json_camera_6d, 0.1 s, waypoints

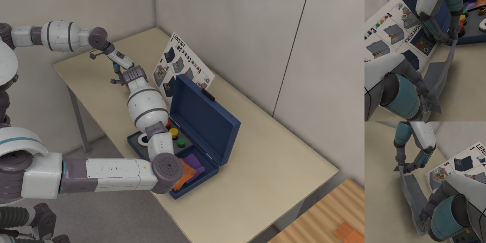R -199 -111 1684, -2 70 71, 17 -70 69, 0, tips 21 54 152, 29 68 155, 6 64 154. L -293 -213 1798, -2 69 72, -99 -13 11, 0, tips 21 -52 152, 30 -69 154, 6 -64 153. Base. Camera 1263, 2 -70 -72
{"right": {"position": [-0.199, -0.111, 1.684], "rotation": [-0.985, -0.132, 0.108, 0.170, -0.701, 0.692], "gripper": 0.000, "thumb": [0.021, 0.054, 0.152], "index": [0.029, 0.068, 0.155], "middle": [0.006, 0.064, 0.154]}, "left": {"position": [-0.293, -0.213, 1.798], "rotation": [-0.170, 0.708, -0.686, -0.985, -0.133, 0.106], "gripper": 0.000, "thumb": [0.021, -0.052, 0.152], "index": [0.030, -0.069, 0.154], "middle": [0.006, -0.064, 0.153]}, "base": [0.000, 0.000, 0.000]}

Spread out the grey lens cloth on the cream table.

{"right": {"position": [-0.214, -0.092, 1.685], "rotation": [-0.994, -0.087, 0.059, 0.103, -0.705, 0.701], "gripper": 0.000, "thumb": [0.024, 0.068, 0.146], "index": [0.029, 0.054, 0.149], "middle": [0.006, 0.058, 0.151]}, "left": {"position": [-0.308, -0.195, 1.799], "rotation": [-0.105, 0.714, -0.693, -0.994, -0.087, 0.061], "gripper": 0.000, "thumb": [0.023, -0.068, 0.146], "index": [0.030, -0.056, 0.149], "middle": [0.006, -0.063, 0.152]}, "base": [0.000, 0.000, 0.001]}
